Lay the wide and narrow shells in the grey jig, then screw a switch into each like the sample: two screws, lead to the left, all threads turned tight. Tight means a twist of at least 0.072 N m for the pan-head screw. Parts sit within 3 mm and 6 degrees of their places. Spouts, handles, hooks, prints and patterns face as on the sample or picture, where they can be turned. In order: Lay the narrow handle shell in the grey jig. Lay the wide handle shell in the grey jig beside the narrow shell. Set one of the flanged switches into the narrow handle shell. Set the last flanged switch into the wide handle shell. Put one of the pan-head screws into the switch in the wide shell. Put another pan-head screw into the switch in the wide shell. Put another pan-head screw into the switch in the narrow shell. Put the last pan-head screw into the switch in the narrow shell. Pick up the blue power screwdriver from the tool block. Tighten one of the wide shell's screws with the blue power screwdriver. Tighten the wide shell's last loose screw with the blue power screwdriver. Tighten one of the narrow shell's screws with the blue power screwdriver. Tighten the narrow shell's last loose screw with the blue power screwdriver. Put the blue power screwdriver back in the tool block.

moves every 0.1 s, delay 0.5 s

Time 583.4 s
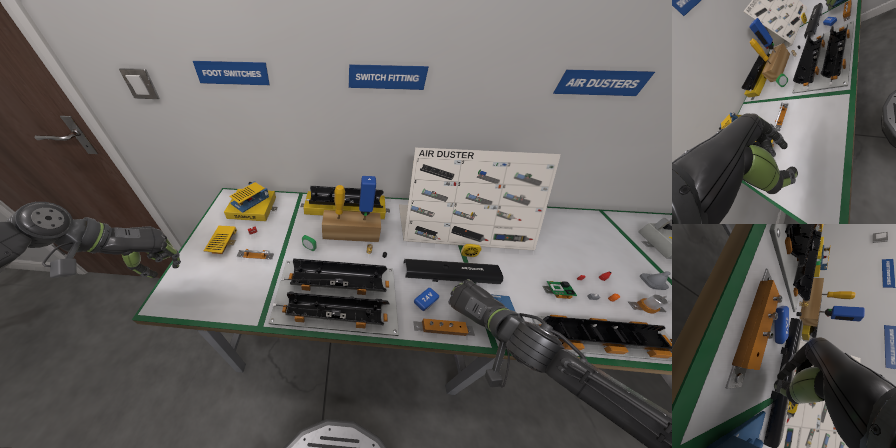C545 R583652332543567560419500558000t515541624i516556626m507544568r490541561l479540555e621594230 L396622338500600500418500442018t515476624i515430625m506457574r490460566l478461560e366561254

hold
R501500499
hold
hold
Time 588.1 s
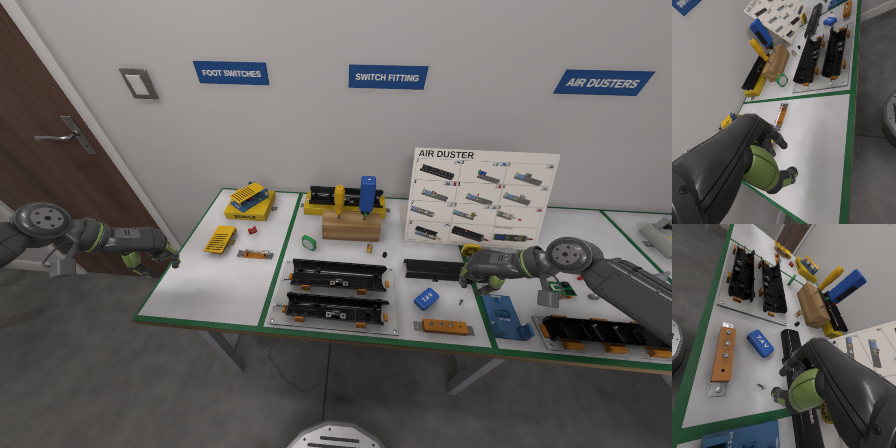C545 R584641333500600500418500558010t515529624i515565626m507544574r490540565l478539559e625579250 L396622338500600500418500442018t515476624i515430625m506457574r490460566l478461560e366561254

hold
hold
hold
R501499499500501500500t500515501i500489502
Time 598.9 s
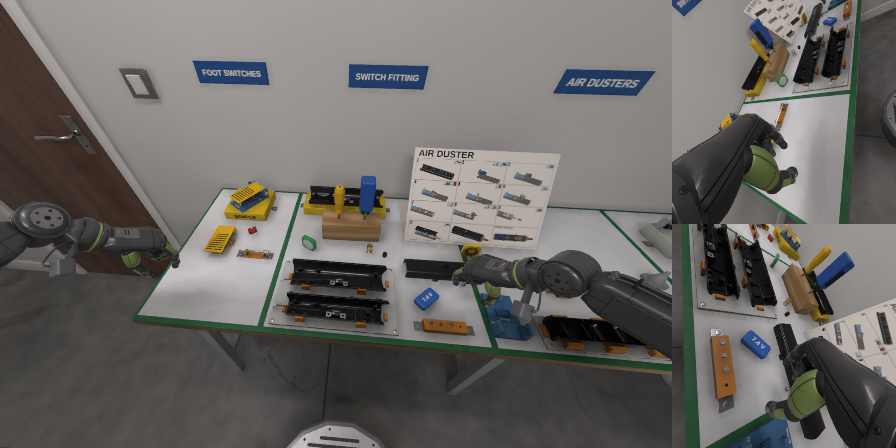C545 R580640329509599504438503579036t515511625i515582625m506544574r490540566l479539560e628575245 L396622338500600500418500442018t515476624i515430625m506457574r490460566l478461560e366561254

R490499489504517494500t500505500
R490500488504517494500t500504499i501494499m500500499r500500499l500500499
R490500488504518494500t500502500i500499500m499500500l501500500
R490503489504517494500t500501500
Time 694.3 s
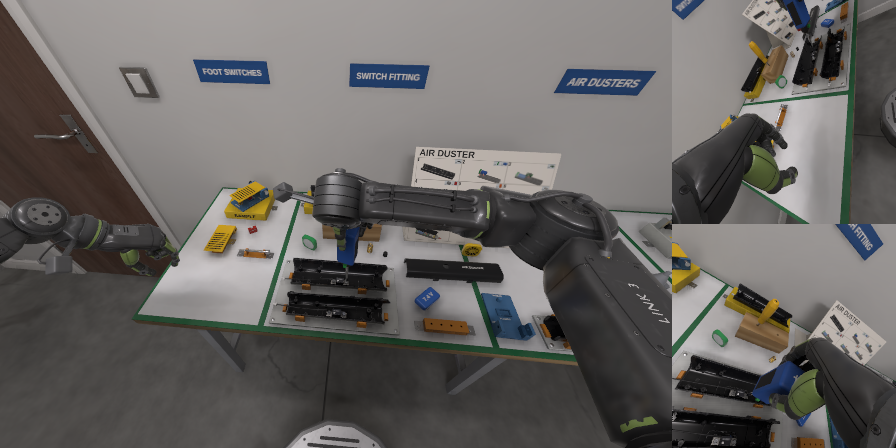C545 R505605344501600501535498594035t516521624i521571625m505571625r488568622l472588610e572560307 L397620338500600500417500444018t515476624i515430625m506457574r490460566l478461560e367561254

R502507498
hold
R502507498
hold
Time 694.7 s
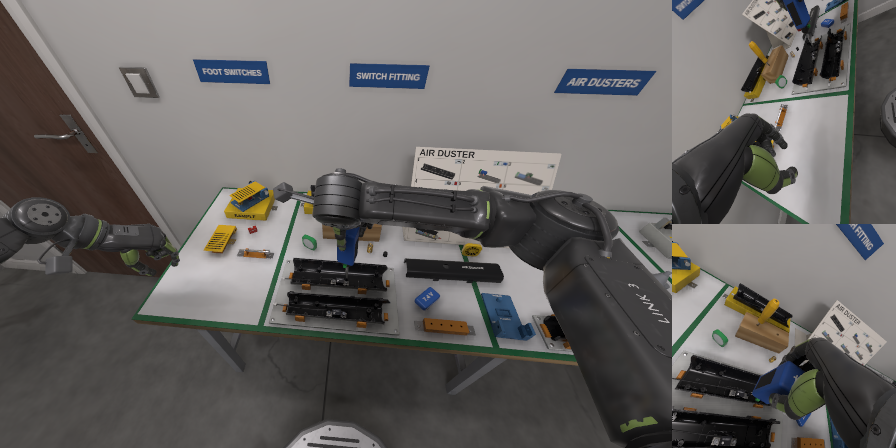C545 R505605344501600501535499594035t516521624i521571625m505571625r488568622l472588610e572560307 L397620338500600500417500444018t515476624i515430625m506457574r490460566l478461560e367561254

hold
hold
hold
hold
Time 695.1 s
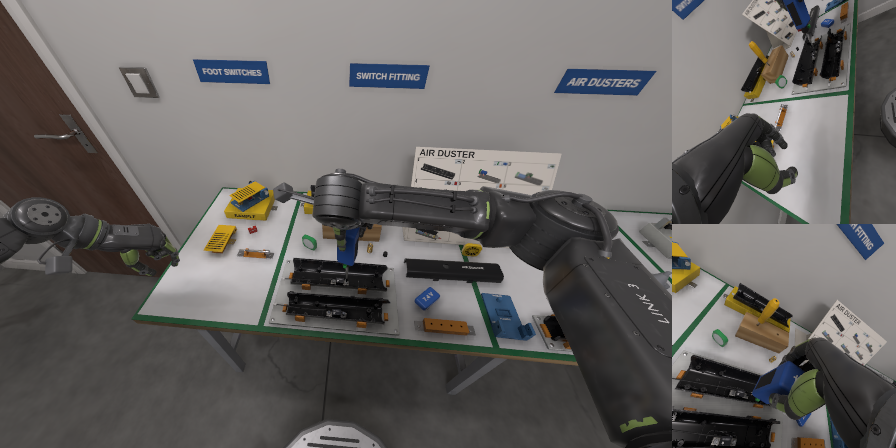C545 R505605344501600501535499594035t516521624i521571625m505571625r488568622l472588610e572560307 L397620338500600500417500444018t515476624i515430625m506457574r490460566l478461560e367561254

hold
hold
hold
hold
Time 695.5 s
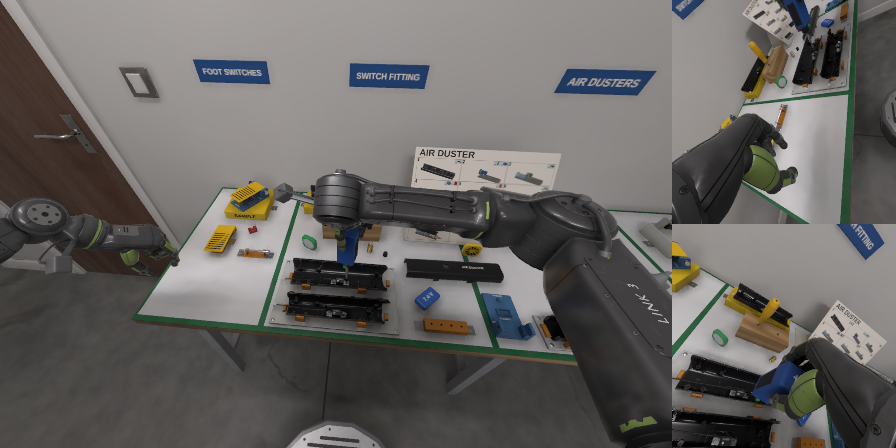C545 R505605344501600501535499594035t516521624i521571625m505571625r488568622l472588610e572560307 L397620338500600500417500444018t515476624i515430625m506457574r490460566l478461560e367561254

hold
hold
hold
hold
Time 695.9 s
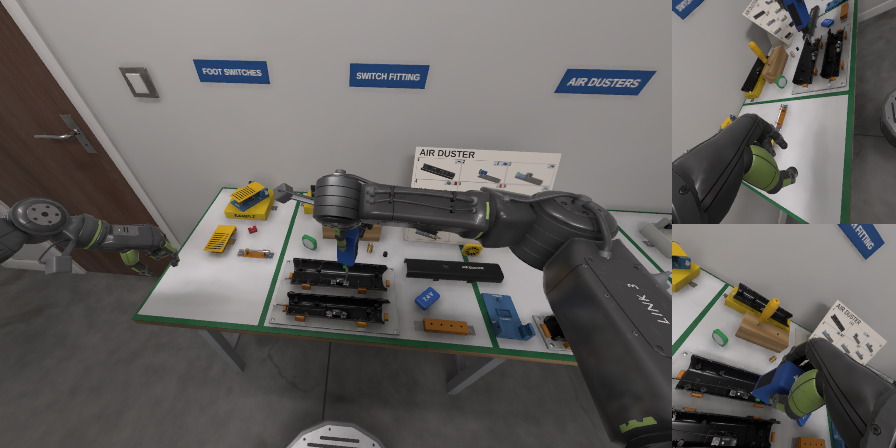C545 R505606344501600501535499594036t515521624i521571625m505571625r488568622l472588610e572560307 L397620338500600500417500444018t515476624i515430625m506457574r490460566l478461560e367561254

Rt508544482i499476493m499486496
hold
Rt512545481i498478493r501491497
hold
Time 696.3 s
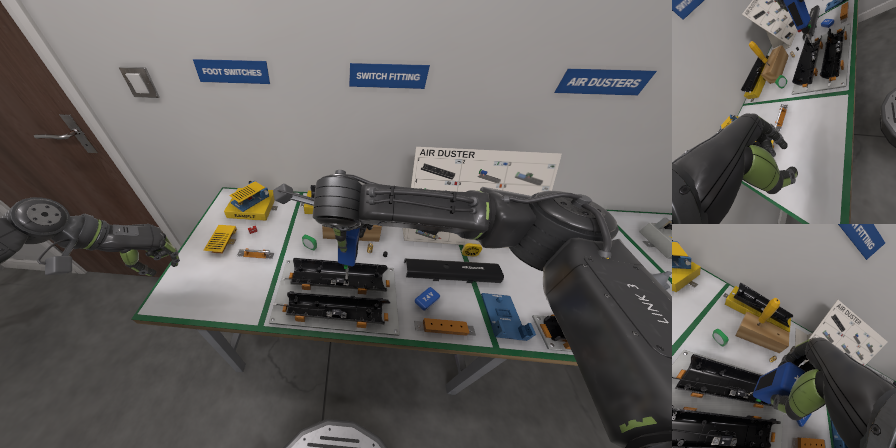C545 R505606344501600501534499594036t513521624i521570625m505572625r488569622l472588610e572560307 L397620338500600500417500444018t515476624i515430625m506457574r490460566l478461560e367560254

hold
Rt513545481r501492498
Rt517546481i499479493r501492498
hold
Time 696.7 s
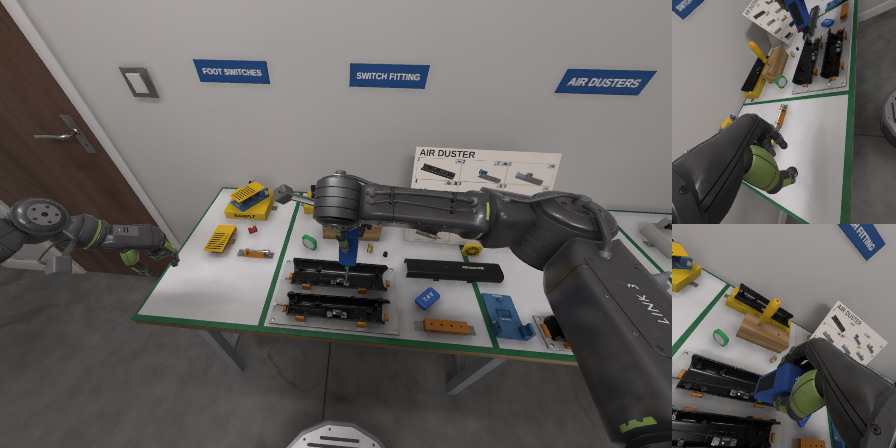C545 R504606344501600501534498594036t509520624i522569625m504572625r488571622l472588610e572560307 L397620338500600500417500444018t515476624i515430625m506457574r490460566l478461560e367560254

Rt521546480i499481493
hold
R503506498t522547480
hold
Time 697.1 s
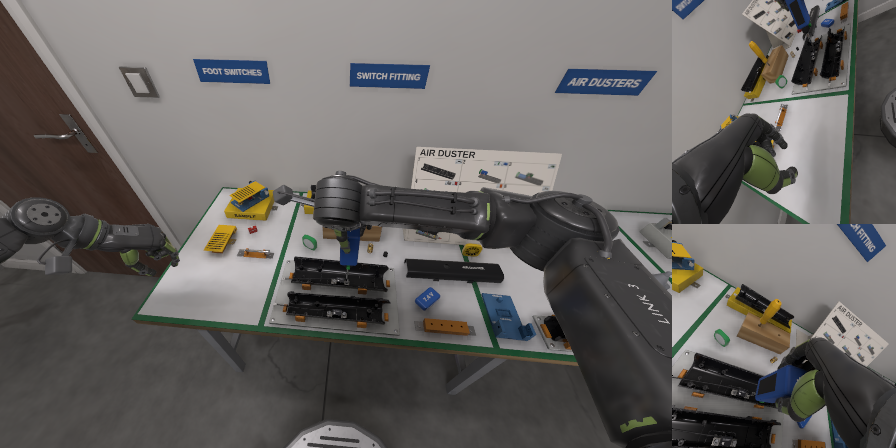C545 R504606344501600502533498594035t504520623i521567625m504572625r488572621l472588610e573560307 L397620338500600500417500444018t515476624i515430625m506457574r490460566l478461560e367560254

Rt523547479r500492498
R502506499
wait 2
R502503499
R502499499499502500500
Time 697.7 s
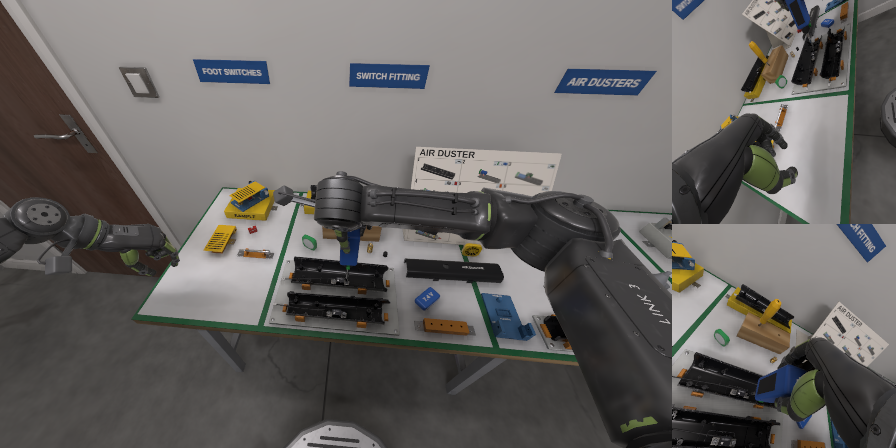C545 R504606344501600502532498595035t506520623i521568625m505572625r488572621l472588610e573560307 L397620338500600500417500444018t515476624i515430625m506457574r490460566l478461560e367560254

R502498498499496500500
R502498498500489500500
R502498498500485500500t521547479i499479493m499485495
R502498498500484500500
R501498499500484500500t517546479i498476492e513496496
R501498499500484500500
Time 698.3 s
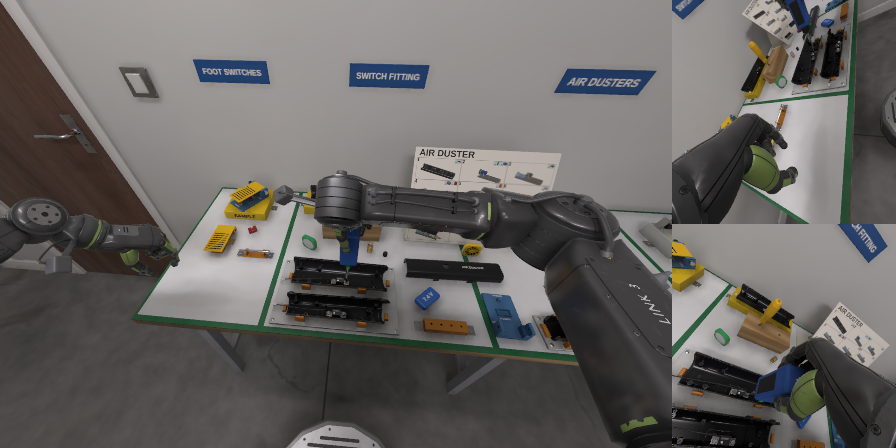C545 R504606344501600501532499595036t507520624i521568625m505573626r487572621l472588610e573560307 L397620338500600500417500444018t515476624i515430625m506457574r490460566l478461560e367561254

R501498499500483500500t511544480i499474491m500487496r500496499
R501498498500483500500
R501498498500485500500t504543481i501472491
R501498498500487501500
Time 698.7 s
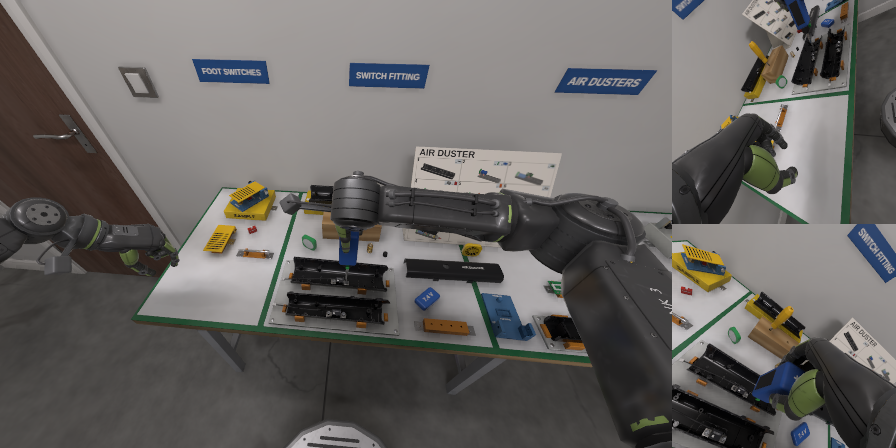C545 R505605343501600501508499600036t517521624i521571625m504572625r488569621l472588610e579560305 L397620338500600500417500444018t515476624i515430625m506457574r490460566l478461560e366560253

R501498498500492501500t498541482r500499500
hold
Rt495541482m501491497r500498500
Rt494541482
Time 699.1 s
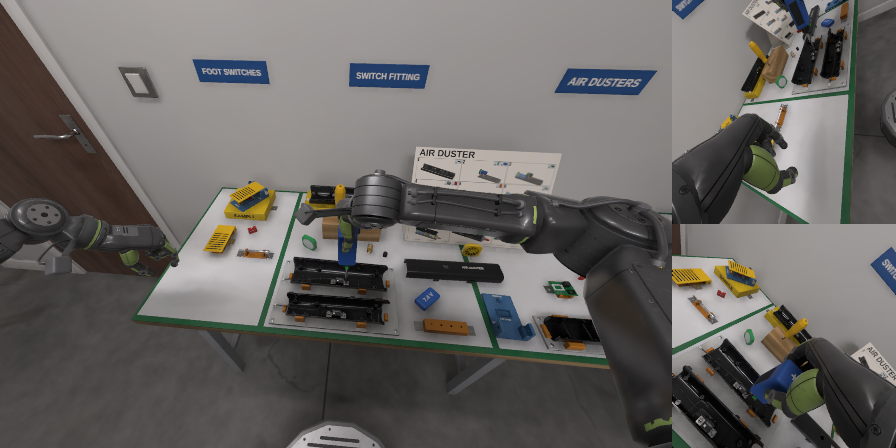C545 R505606343501600501481499598034t526523624i519573625m503569625r488564620l472588610e585559302 L397620338500600500417500444018t515476624i515430625m506457574r490460566l478461560e366560253

Rt493541482
R501498499499501500500
R501498499499502500500t493541482m501489496r501497500
R501497499500505501500
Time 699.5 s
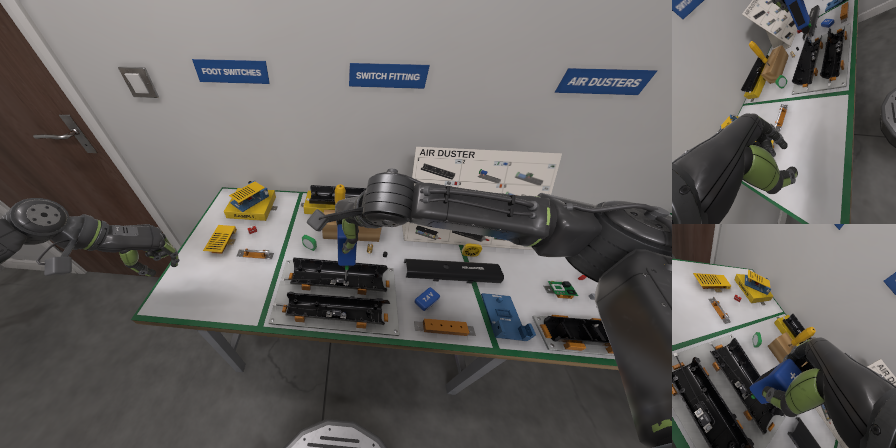C545 R505606343500600501468499595032t529523624i519573625m503569625r488564620l472588610e588560300 L397620338500600500417500444018t515476624i515430625m506457574r490460566l478461560e366560253

R501497499500508501500t493541482r501495499
R500496498500509500500e492496504
R500495499500508500500e491496504
R501495499500506500500t495542482r501493498e493496503
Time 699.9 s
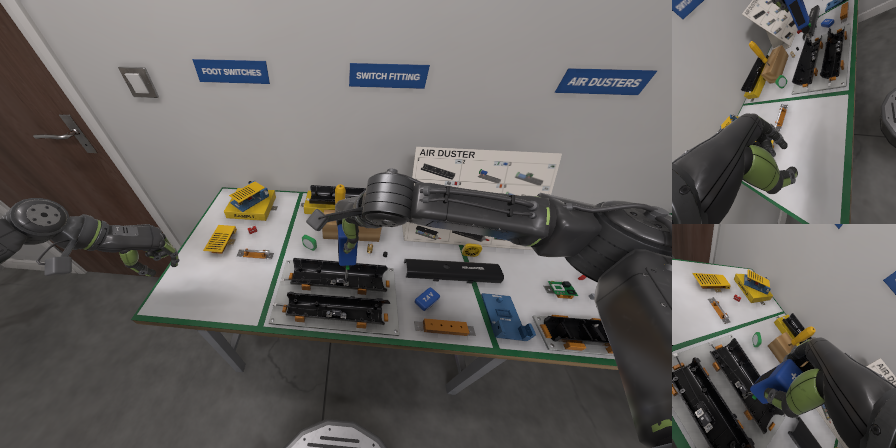C545 R505606343500600501469499595034t525523624i519573626m503570625r487564620l472588610e588560300 L397620338500600500417500444018t515476624i515430625m506457574r490460566l478461560e366560253

R501496499500505500500
R501496499
R502496499500501500500
hold
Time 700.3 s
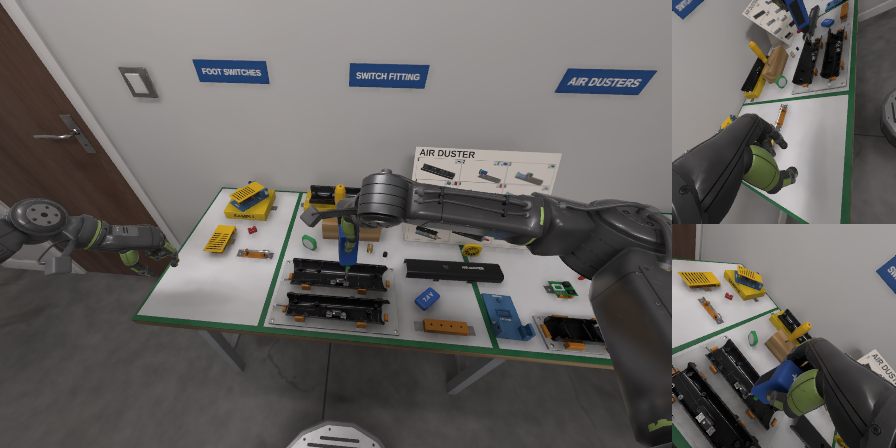C545 R505605343500600501479499598035t520522624i519573626m503571626r487566621l472588610e586559301 L397620338500600500417500444018t515476624i515430625m506457574r490460566l478461560e366560253

R501498499t497543481i501474491r501491497
hold
hold
Ri499476492r501491497
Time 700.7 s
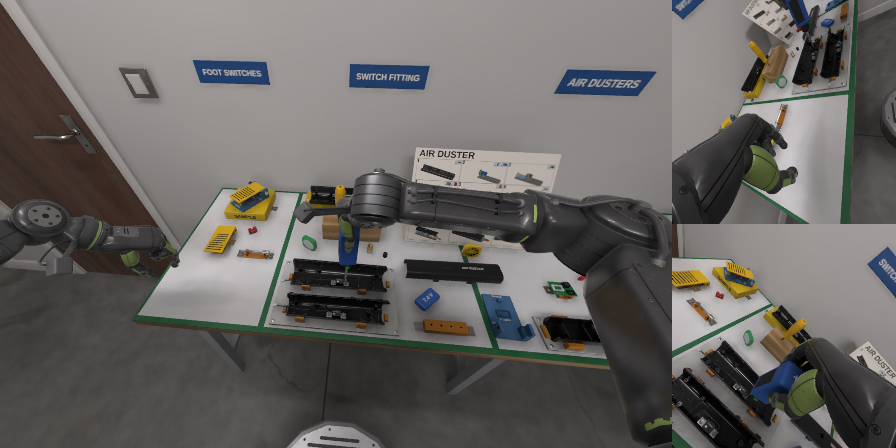C545 R505605343500600501486499599035t517521624i520572626m503571626r487567622l472588610e585559302 L397621338500600500417500444018t515476624i515430625m506457574r490460566l478461560e366560253

hold
Rt503544482i498477493
hold
hold
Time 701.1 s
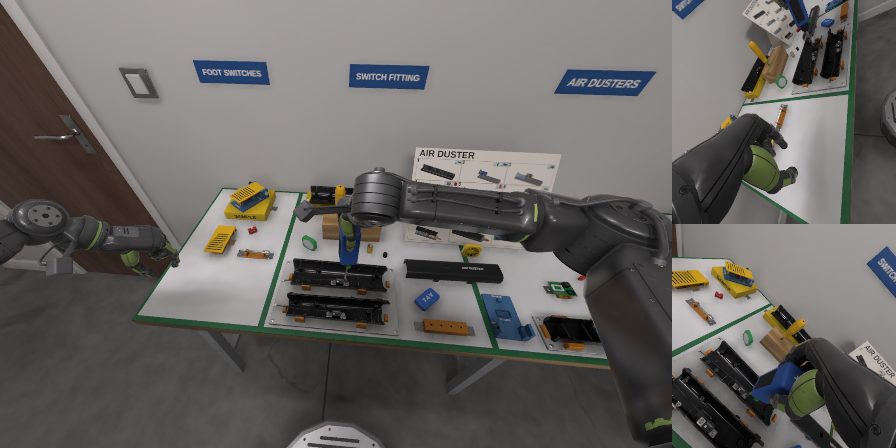C545 R505604343500600501486499599036t514520624i522571625m503571626r487568622l472588610e585559302 L397621338500600500417500444018t515476624i515430625m506457574r490460566l478461560e366560253

R500496499t504544482
R500494499
R501491499
R501489499500501500500
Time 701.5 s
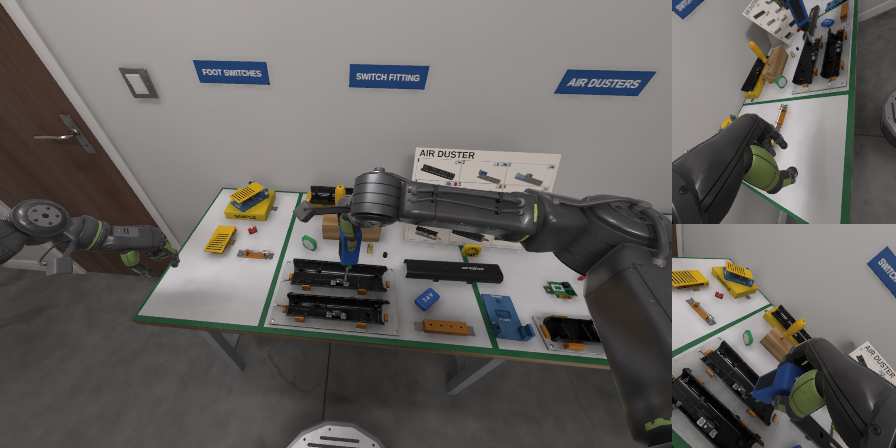C545 R505605343500600501486499599036t512520624i521570625m503572626r487569622l472588610e585559302 L397621338500600500417500444018t515476624i515430625m506457574r490460566l478461560e366560253

R497489499500506500500t505544482m501487496
R492491500500511500500
R489495501500515499500
R489499502500517499500
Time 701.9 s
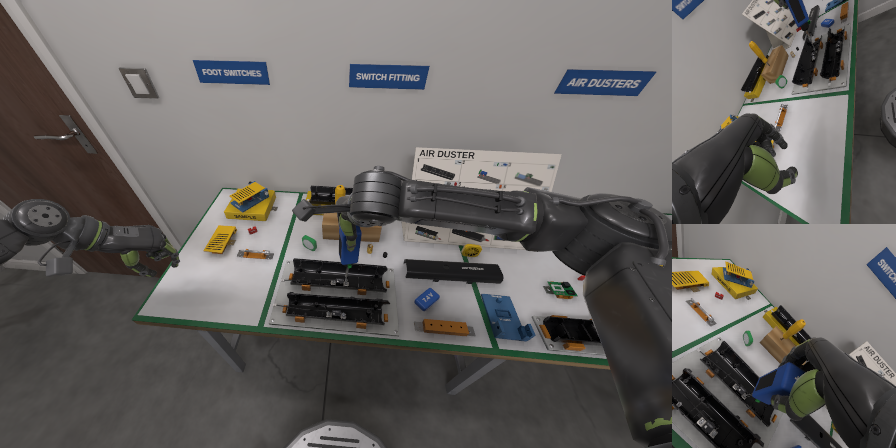C545 R505604343500600501486499599036t512520624i520570626m503571626r487569622l472588610e584558302 L397621338500600500417500444018t515476624i515430625m506457574r490460566l478461560e366560253

R489500502500517499500
R490501502499517499500
R491502501499517500500e473499505
R492503501500516500500
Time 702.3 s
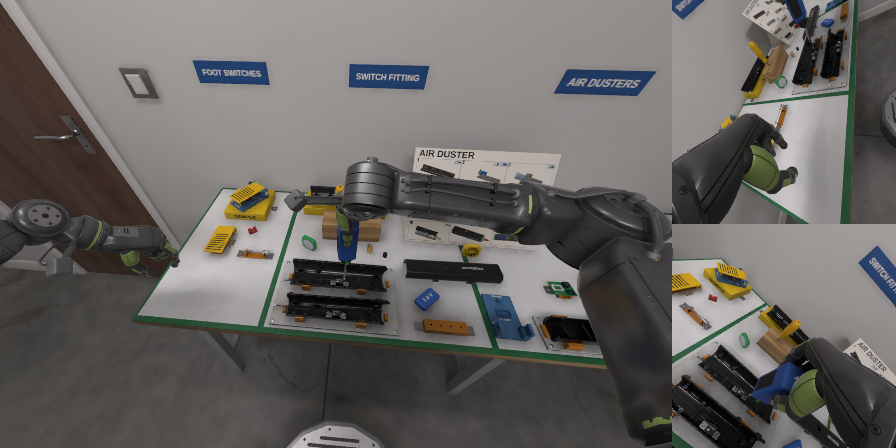C545 R503601343500600501492499600036t513520624i520570626m503571626r487569621l472588610e580557304 L397621338500600500417500444018t515476624i515430625m506457574r490460566l478461560e366560253

R496501500501510499500
hold
R501498499500500500500
hold
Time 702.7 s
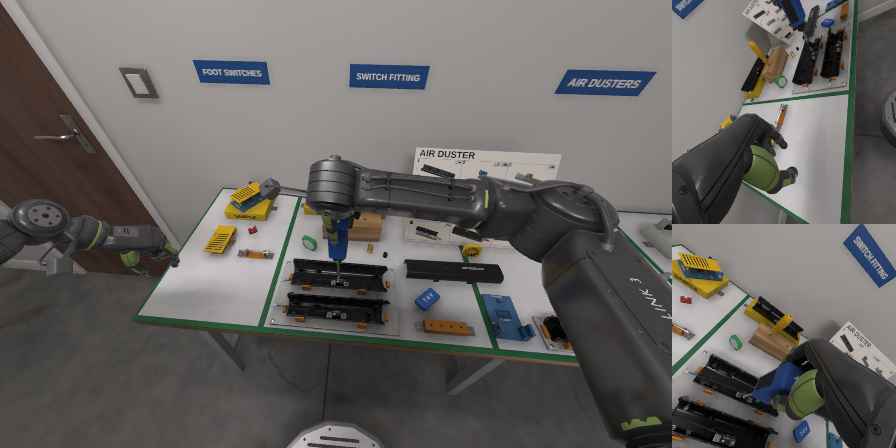C545 R498601345502600500520500598036t513520624i520571626m503571626r487568621l472588610e569557307 L397621338500600500417500444018t515476624i515430625m506457574r490460566l478461560e367560253

Rt505544482r501490496
R501499499
R500500500
R500501500
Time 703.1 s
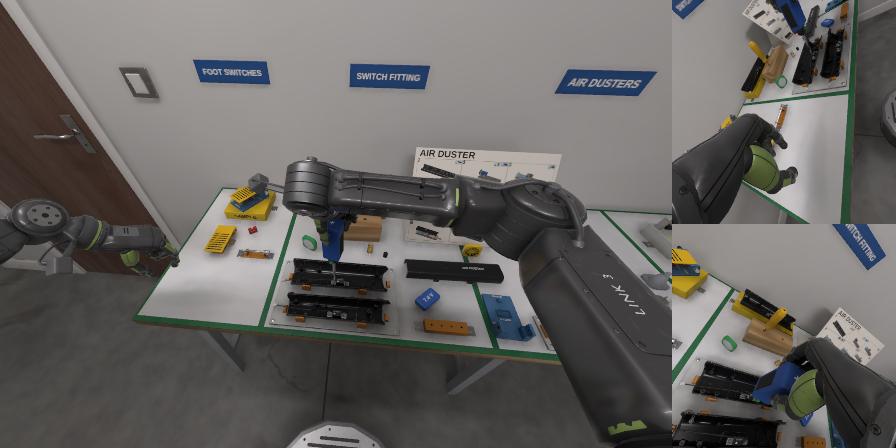C545 R496602346503600500536499593036t513520624i520571626m503571626r487568621l472588610e562557308 L397621338500600500417500444018t515476624i515430625m506457574r490460566l478461560e367560253

R501502499
R502502498
R501502498
R501502498
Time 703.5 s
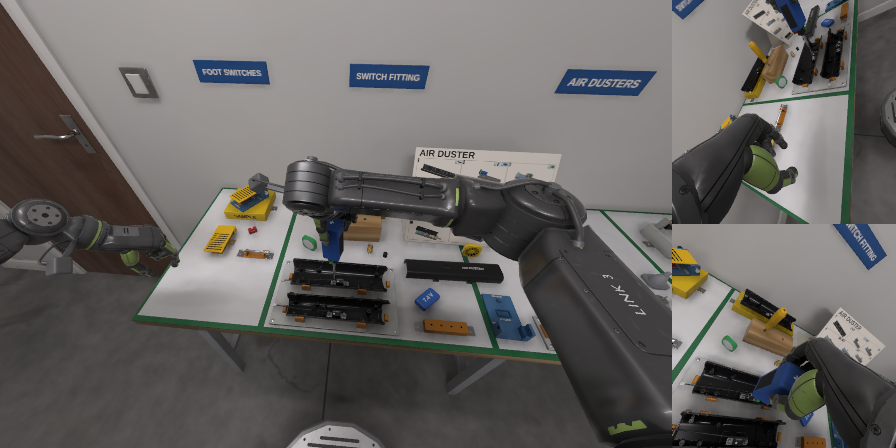C545 R495602346503600499535500594036t515520624i520571626m503571626r487567620l472588610e562557308 L397621338500600500417500444018t515476624i515430625m506457574r490460566l478461560e367560253

R501501499
R501500499
hold
hold
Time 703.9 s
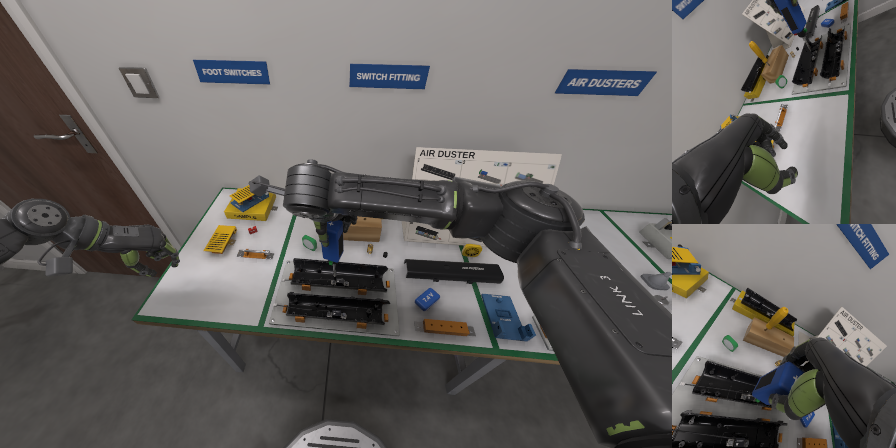C545 R495604346503600499535500594036t516520624i520571626m503571626r487567620l472588610e562558308 L397621338500600500417500444018t515476624i515430625m506457574r490460566l478461560e367560253

R501497499
R501495499
R501493499
R501492498
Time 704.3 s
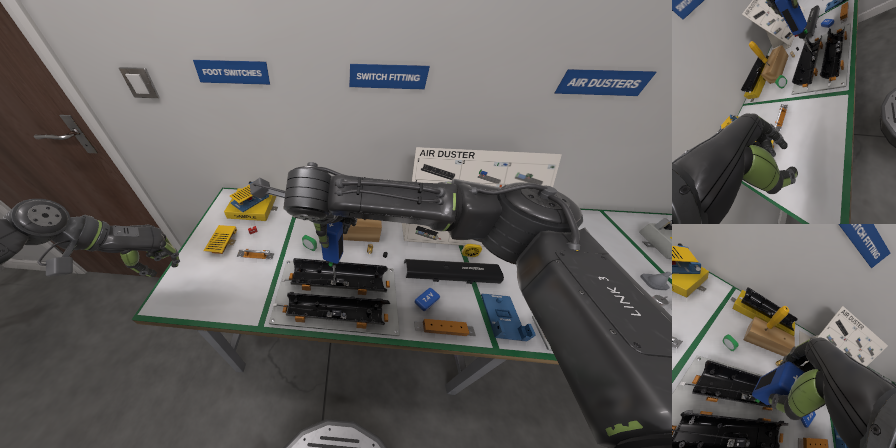C545 R495605346502600499535500594036t516520624i520571626m503571626r487567620l472588610e562558308 L397621338500600500417500444018t515476624i515430625m506457574r490460566l478461560e367560253

R501494498
hold
Rt501544482i500476492r501492497
hold
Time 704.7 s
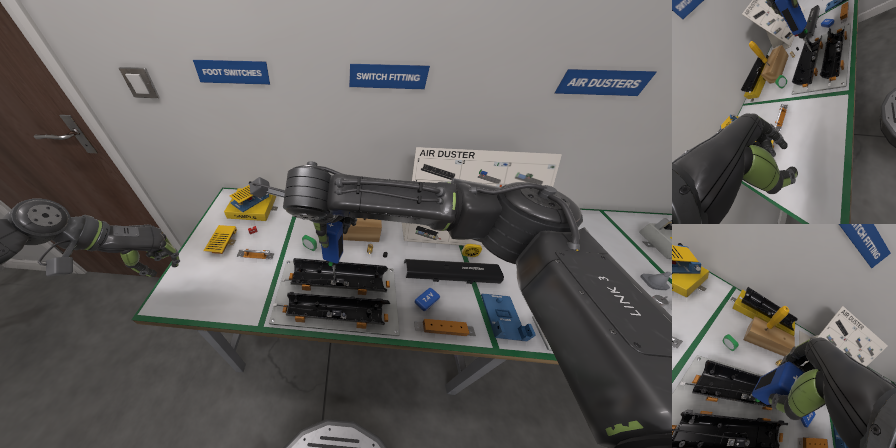C545 R495604346503600499535500594036t516520624i520571626m503571626r487567620l472588610e562558308 L397621338500600500417500444018t515476624i515430625m506457574r490460566l478461560e367560253

hold
R499499499
R496501500
R497502500
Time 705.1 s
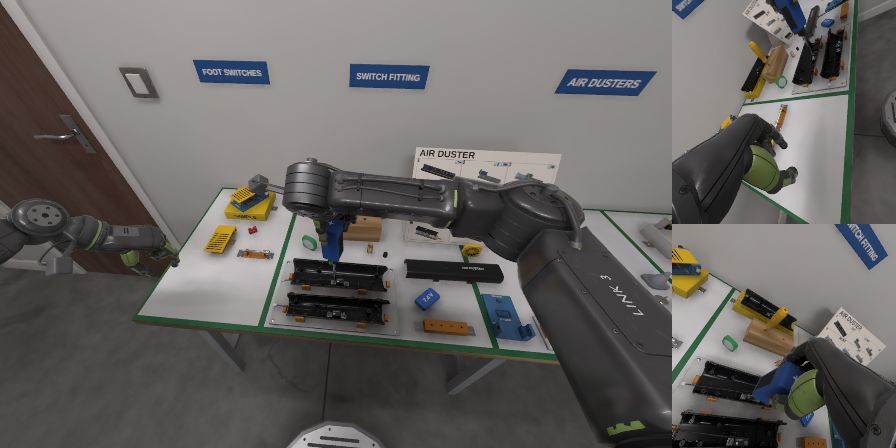C545 R495603346503600499535500594036t516520624i520571626m503571626r487567620l472588610e562557308 L397621338500600500417500444018t515476624i515430625m506457574r490460566l478461560e367560253

R499502499
R501502498
R502502498
R502502499
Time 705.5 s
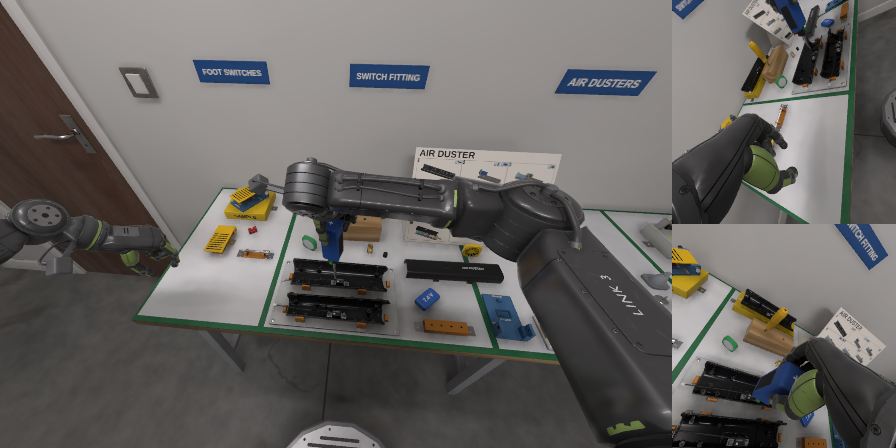C545 R495603346503600499535500594036t515520624i520571626m503571626r487567620l472588610e561557308 L397621338500600500417500444018t515476624i515430625m506457574r490460566l478461560e367560253

hold
hold
R500501499
R500503499
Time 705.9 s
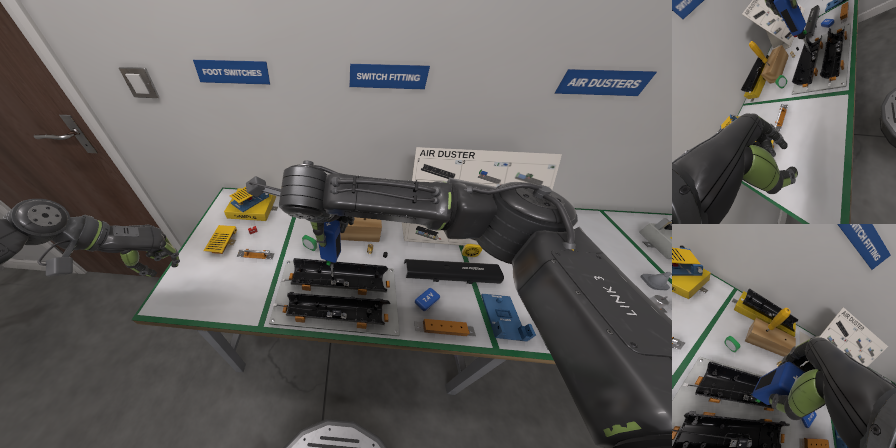C545 R494604346502600499535500594036t515520624i520571626m503571626r487567620l472588610e560558308 L397621338500600500417500444018t515476624i515430625m506457574r490460566l478461560e367560253

R500504499
R501505499
R501506499
R502506498
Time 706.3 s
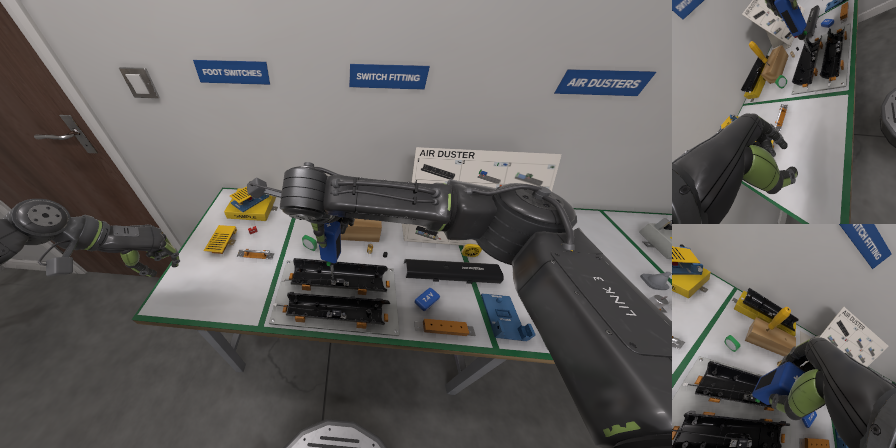C545 R494605347502600499535500594036t515520624i520571626m503571626r487567620l472588610e560559309 L397621338500600500417500444018t515476624i515430625m506457574r490460566l478461560e367560253

R502507498
hold
R502507498
R502508498
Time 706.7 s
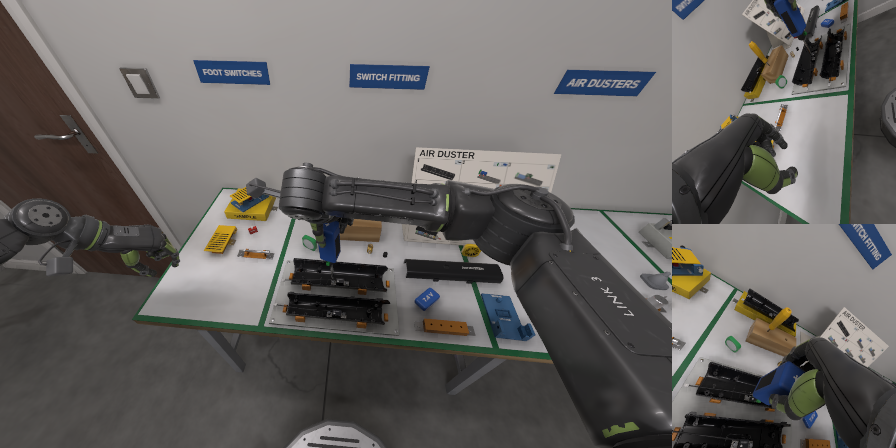C545 R493605347502600500535499594036t515520624i520570626m503571625r487567620l472588610e560559309 L397621338500600500417500444018t515476624i515430625m506457574r490460566l478461560e367561254

hold
R502508498
hold
hold
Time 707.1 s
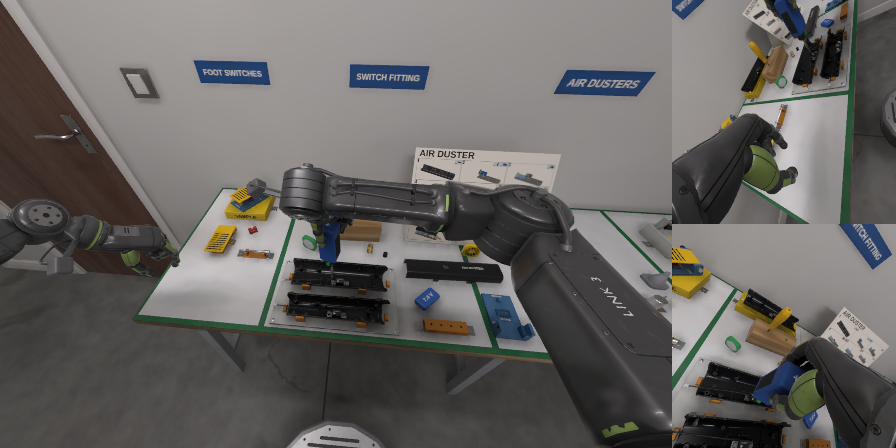C545 R493605347502600500535499594036t515520624i520570626m503571625r487567620l472588610e560559309 L397621338500600500417500444018t515476624i515430625m506457574r490460566l478461560e367561254

R502508498
hold
hold
hold
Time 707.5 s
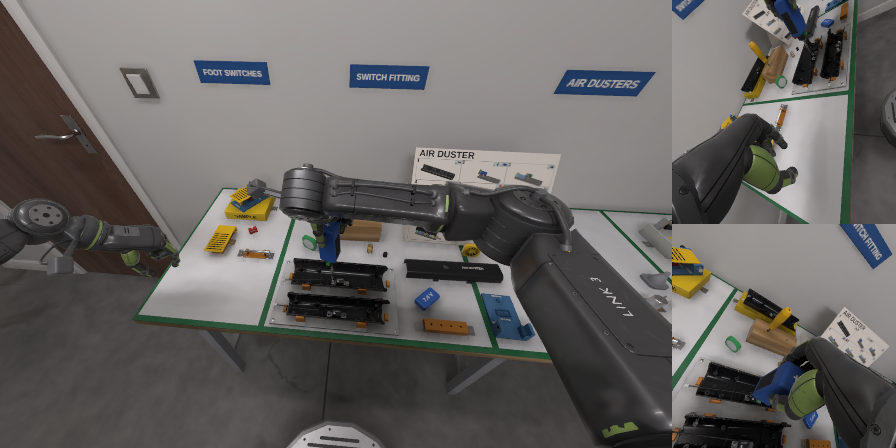C545 R494605347502600500535499594036t515520624i520570626m503571625r487567620l472588610e560559309 L397621338500600500417500444018t515476624i515430625m506457574r490460566l478461560e367561254

hold
hold
hold
hold
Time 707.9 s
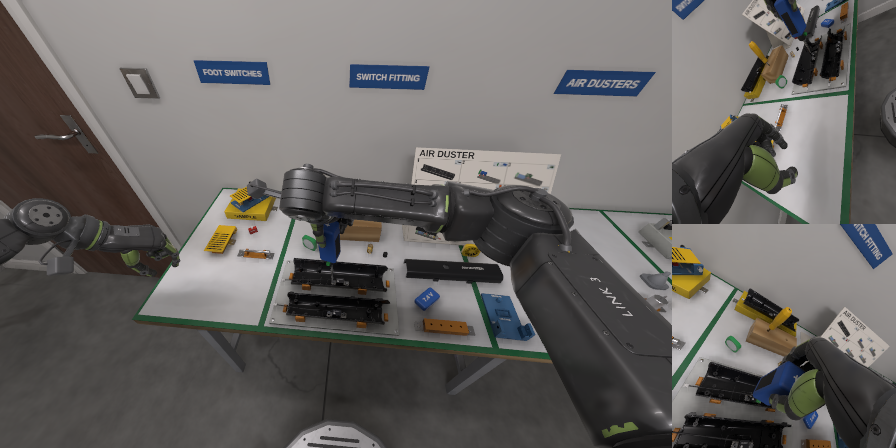C545 R494606347502600500535499594036t515520624i520570626m503571625r487567620l472588610e560559309 L397621338500600500417500444018t515476624i515430625m506457574r490460566l478461560e367561254

R501507498
hold
hold
hold
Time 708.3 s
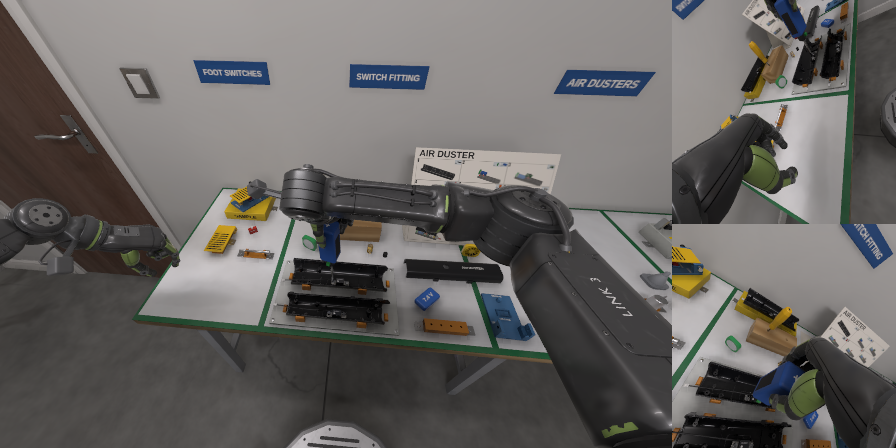C545 R494606347502600500535499594036t515520624i520570626m503571625r487567620l472588610e560559309 L397621338500600500417500444018t515476624i515430625m506457574r490460566l478461560e367561254

hold
hold
hold
hold
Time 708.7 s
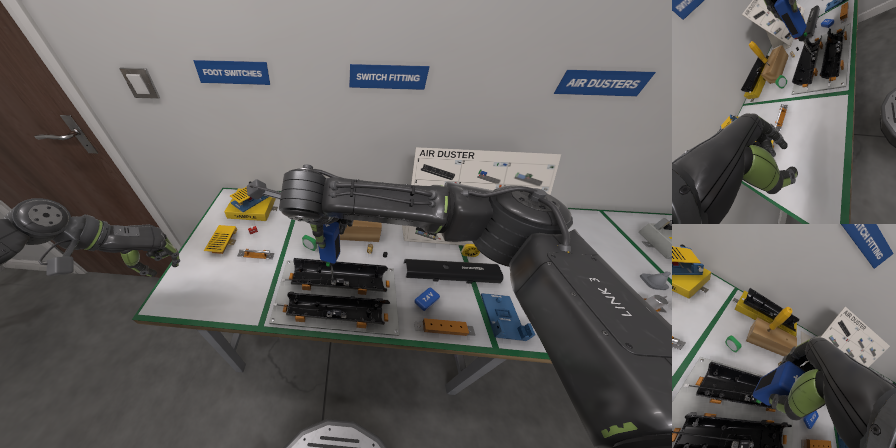C545 R493606347502600500535499594036t515520624i520570626m503571625r487567620l472588610e560559309 L397621338500600500417500444018t515476624i515430625m506457574r490460566l478461560e367561254

hold
hold
hold
Rt511544483i500479493r501490496
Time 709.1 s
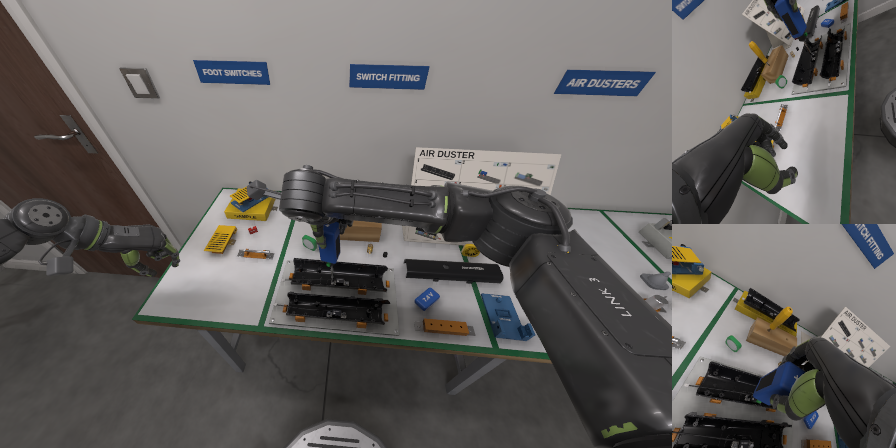C545 R493606347502600500535499594036t513520624i520570625m503571626r487568620l472588610e560560309 L397621338500600500417500444018t515476624i515430625m506457574r490460566l478461560e367561254

R503504497t524544484i499484495m499483495r502490497
Rt526544483r502491497
hold
Rt527545483r501491497
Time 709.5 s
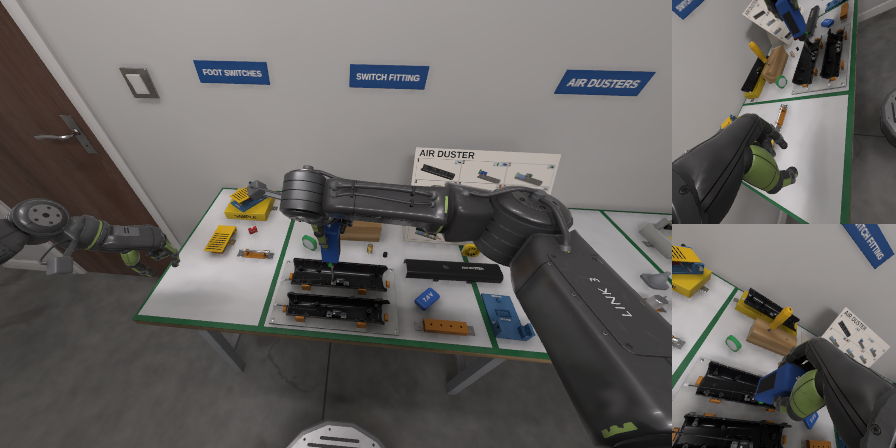C545 R493606347502600500534499594035t502521623i521567625m505573626r487569620l472588610e560560309 L397621338500600500417500444018t515476624i515430625m506457574r490460566l478461560e367561254

Rt528545482
hold
hold
R502502499
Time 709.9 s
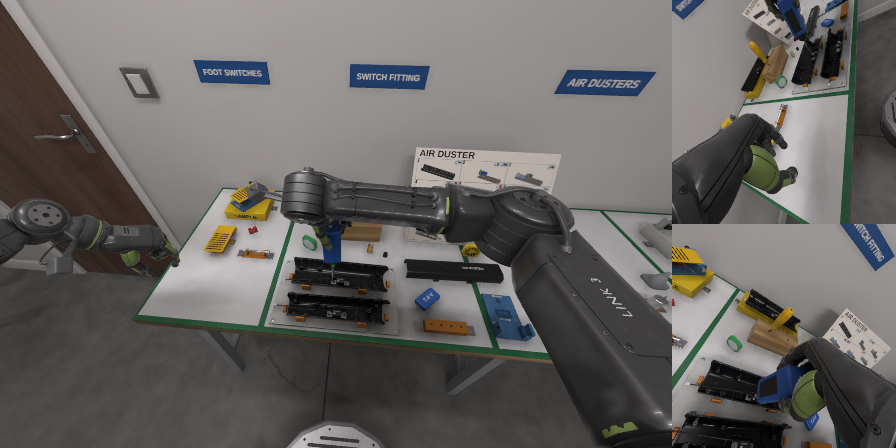C545 R493606347502600500533499594034t500521622i522566625m506574626r487569620l472588610e560560309 L397621338500600500417500444018t515476624i515430625m506457574r490460566l478461560e367561254

R502499499499502500500t528546481i497483494
R502498498499496500500
R501498497500489500500e510497499
R501498497500485500500
R500498497500484500500
R500498497500485500500i498478493m498483495
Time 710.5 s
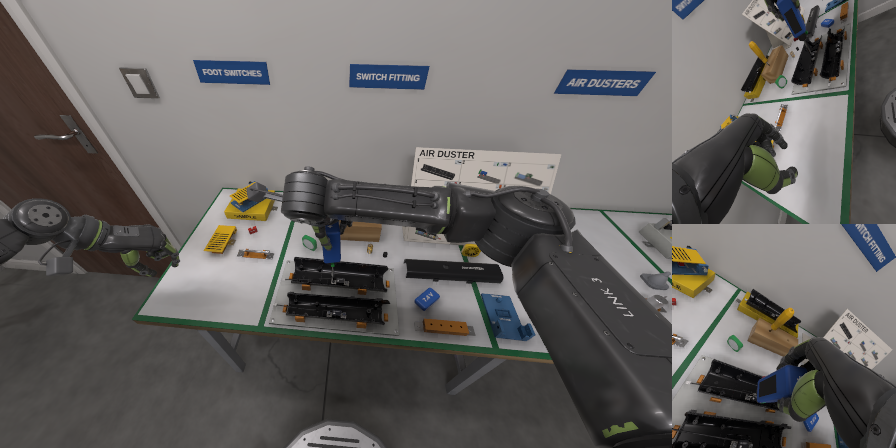C545 R493606347502600500532499595035t502521623i523566625m506574626r487568619l472588610e560560309 L397621338500600500417500444018t515476624i515430625m506457574r490460566l478461560e367561254

R500499497500485500500
R500499498501484500500e512496498
R501499497501484500500t514544480i499474491m500485495r501496499
R502498497500484500500
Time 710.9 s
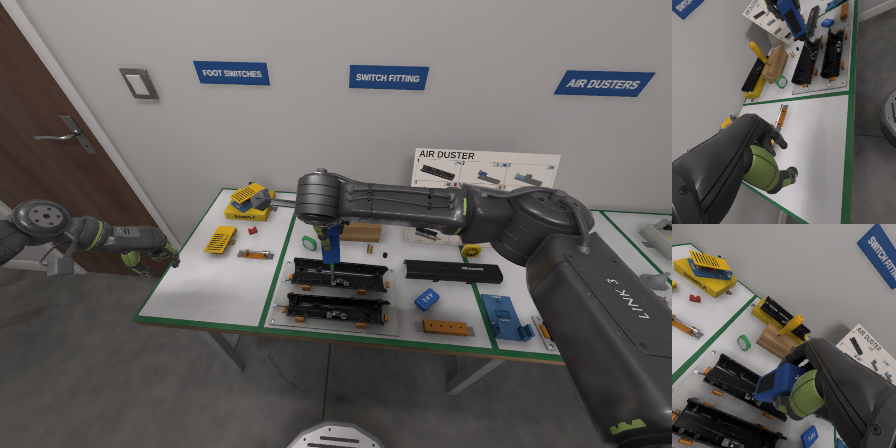C545 R493607346502600500511500599036t510521624i521570625m505573626r487565619l472588610e565559308 L397621338500600500417500444018t515476624i515430625m506457574r490460566l478461560e366561253

R501498497500486500500
R501498498500492500500t506542481i500471490r500498500
R501498498500499500500t503541482
hold
